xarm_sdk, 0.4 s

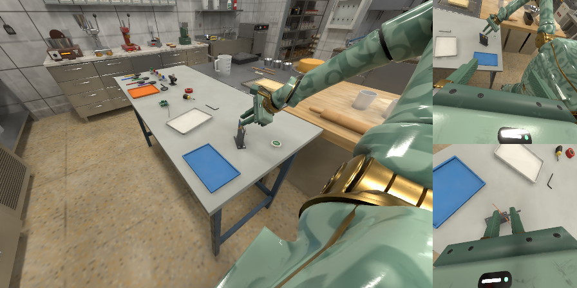R 455 -490 139, 67 15 -72, 62 -64 44, 22. L 443 56 451, -26 -83 -50, -96 27 5, 110. Camera 139 -56 473, 56 -50 -67, -67 -75 0
right.set_servo_cartesian([454.9, -489.7, 139.3, 148.5, -32.1, 62.1])
right.set_gripper_position(170)
left.set_servo_cartesian([442.6, 55.9, 450.8, 174.5, -60.0, -101.2])
left.set_gripper_position(850)

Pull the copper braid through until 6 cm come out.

right.set_servo_cartesian([471.8, -482.0, 135.0, 166.9, -37.3, 57.7])
left.set_servo_cartesian([442.3, 55.7, 451.0, 174.5, -60.0, -101.3])
